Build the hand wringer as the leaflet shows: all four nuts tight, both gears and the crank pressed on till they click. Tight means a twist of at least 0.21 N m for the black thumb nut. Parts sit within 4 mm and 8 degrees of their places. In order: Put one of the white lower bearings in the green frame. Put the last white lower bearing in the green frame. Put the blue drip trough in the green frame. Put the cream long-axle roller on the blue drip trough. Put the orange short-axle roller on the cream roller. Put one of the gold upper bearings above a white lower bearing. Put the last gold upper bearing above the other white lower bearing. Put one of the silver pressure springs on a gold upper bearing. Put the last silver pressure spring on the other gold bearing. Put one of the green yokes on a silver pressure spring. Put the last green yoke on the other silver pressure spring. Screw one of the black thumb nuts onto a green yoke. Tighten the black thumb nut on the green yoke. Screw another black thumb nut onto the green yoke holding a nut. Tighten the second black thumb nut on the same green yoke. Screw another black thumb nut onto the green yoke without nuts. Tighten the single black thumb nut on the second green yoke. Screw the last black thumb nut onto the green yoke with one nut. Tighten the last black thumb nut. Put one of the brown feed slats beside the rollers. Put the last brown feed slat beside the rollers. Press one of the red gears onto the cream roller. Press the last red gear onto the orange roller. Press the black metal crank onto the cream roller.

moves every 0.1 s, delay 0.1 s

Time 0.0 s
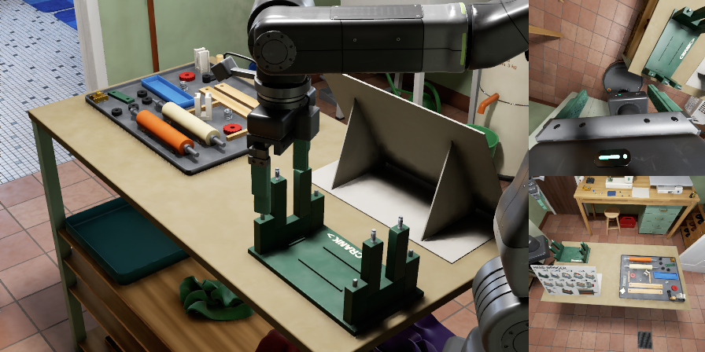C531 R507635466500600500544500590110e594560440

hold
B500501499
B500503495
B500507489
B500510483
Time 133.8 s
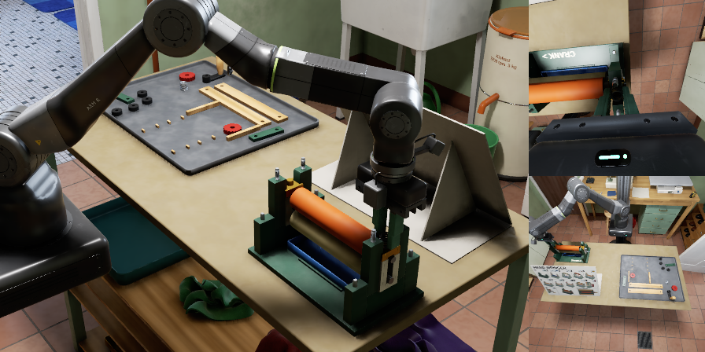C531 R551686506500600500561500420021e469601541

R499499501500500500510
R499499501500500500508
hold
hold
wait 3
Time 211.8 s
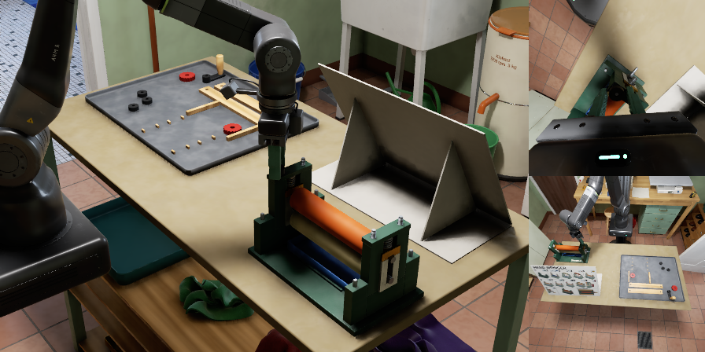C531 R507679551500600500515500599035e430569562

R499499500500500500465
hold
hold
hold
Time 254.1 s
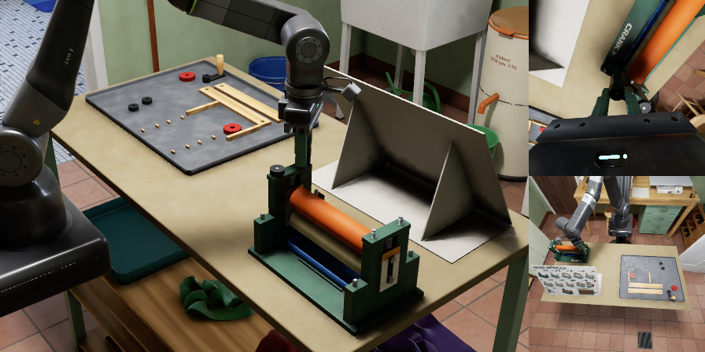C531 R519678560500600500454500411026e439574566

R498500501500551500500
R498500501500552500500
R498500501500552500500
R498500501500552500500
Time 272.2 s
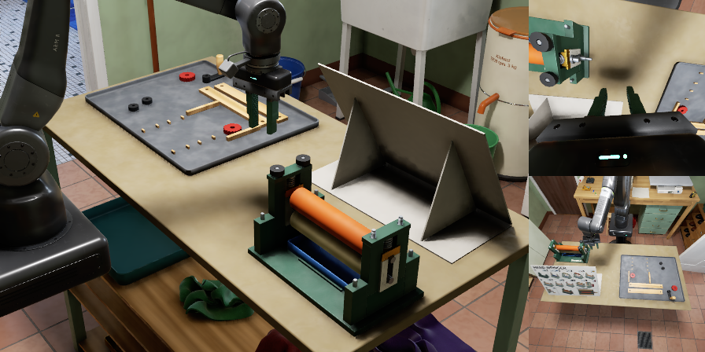C531 R497676591500600500419500559035e420566576

R467509541501482500500
R467509541501482501500
R468509542501481501500
R468510542500481500500
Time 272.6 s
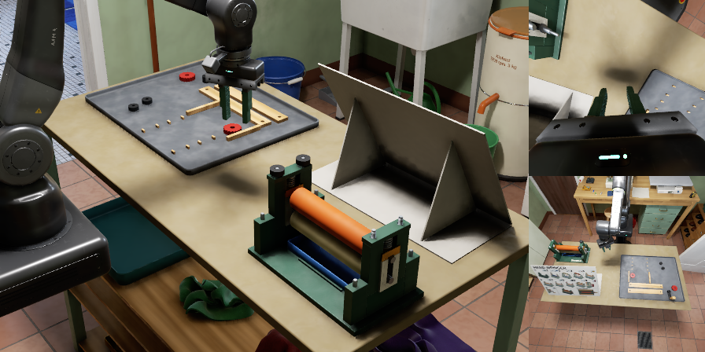C531 R483680610500600500406500534035e415566581

R467509541500482500500
R467509541501482500503
R468509541501482500500
R468509541501482501500
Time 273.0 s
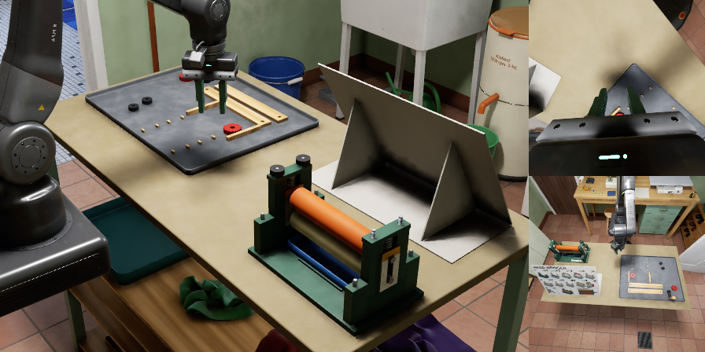C531 R470684628501600500400501507035e411567589

R468510542501482501500
R468510542501481500500
R468509541500481500500
R468509541500482501500
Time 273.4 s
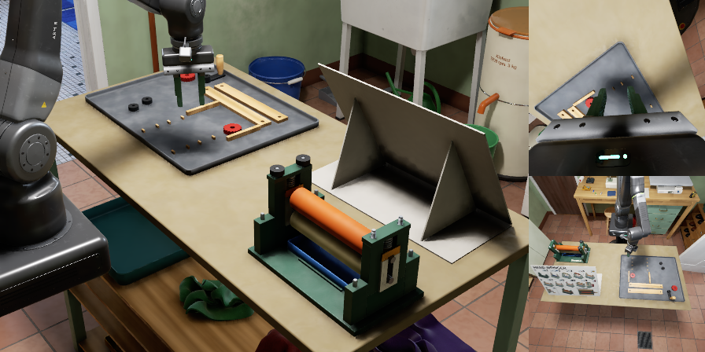C531 R456689647501600500402500478038e407569599

R469509542501482501500
R468510541501482500500
R468510541501482500500
R468509541501482500500
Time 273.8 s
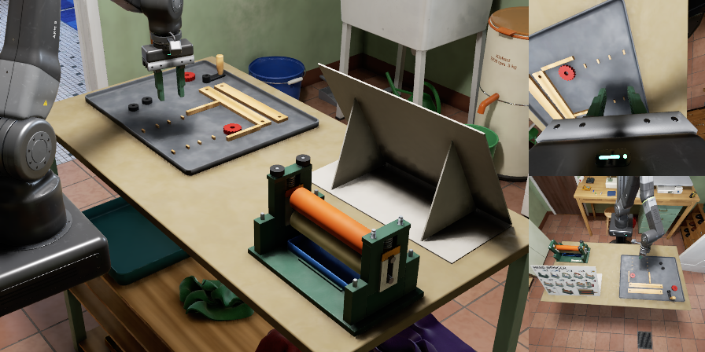C531 R443693666501600500412500453038e403574610

R469510540500482501500
R469511540500481501500
R469513540501481500500
R469514540501482500500
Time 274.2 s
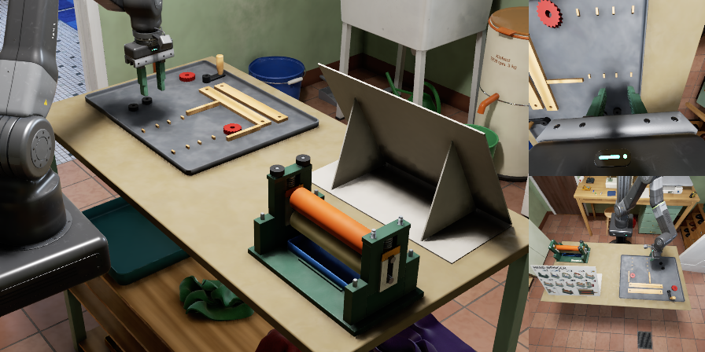C531 R429698685500600499429500430038e398581622

R470516538501483501500
R473518534501483501500
R480520525501486500500
R486520516500489500500
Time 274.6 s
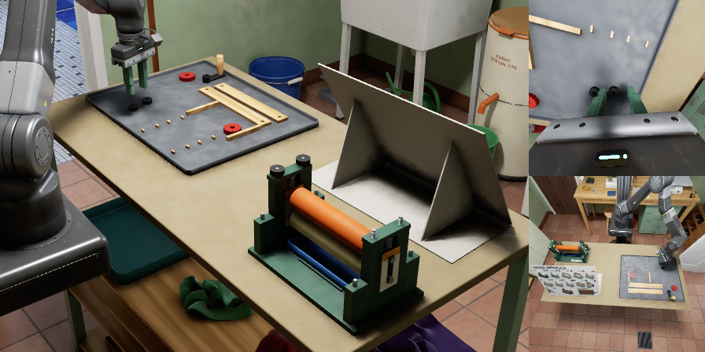C531 R417707702500600500451500413038e393590634

R493516508501494500500
R498511502501497500500
R500505499
hold
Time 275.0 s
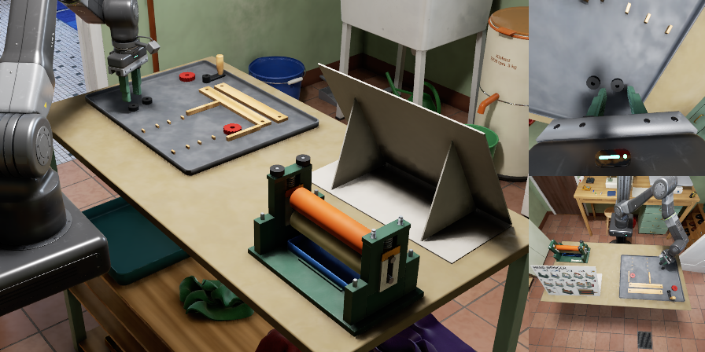C531 R415713704500600500457500410038e392594638

R500499499
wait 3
R501499498
R501499497
hold
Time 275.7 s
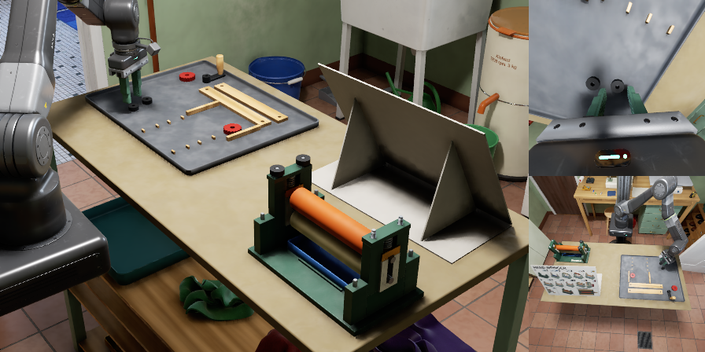C531 R415713704500600500457500410038e393594637

hold
R500499499
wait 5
R500510498
R500520498
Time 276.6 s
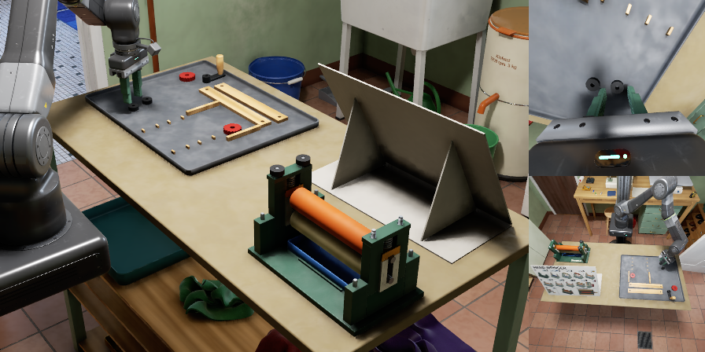C531 R415714704500600500457500410038e393594638

R500518499
R500510499
hold
hold
